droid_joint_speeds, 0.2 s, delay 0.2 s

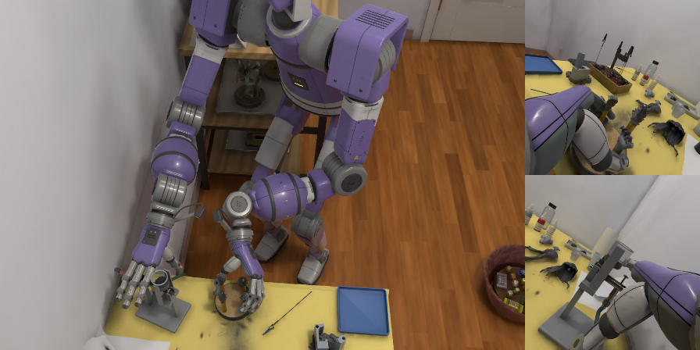R joints 57 12 -34 88 0 -41 27, 646 -23 746, 43 14 -89, 86 24 45, 96, tips 47 -31 111, 27 144 97, 4 153 102, -18 145 97. L joints 41 6 -39 89 -53 -80 150, 558 129 698, 84 -4 -54, -5 -100 -1, 60, tips 15 -10 123, 21 -85 125, 4 -85 125, -12 -97 121. Torso joints 347. Base. Camera 1001 507 1827, -54 -35 -76, -54 84 0

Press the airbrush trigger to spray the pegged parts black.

[0.00, 0.00, 0.00, 0.00, 0.00, 0.00, 0.00, 0.00, 0.000, 0.000, 0.000, 0.000, 0.000, 0.000, 0.000, 0.000, 0.000, 0.000, 0.000, 0.000, 0.00, 0.00, 0.00, 0.00, 0.00, 0.00, 0.00, 0.34, -0.003, 0.052, 0.005, 0.000, -0.034, -0.002, 0.000, -0.020, 0.000, 0.000, -0.013, 0.000, 0.000, 0.000, 0.000, 0.00]
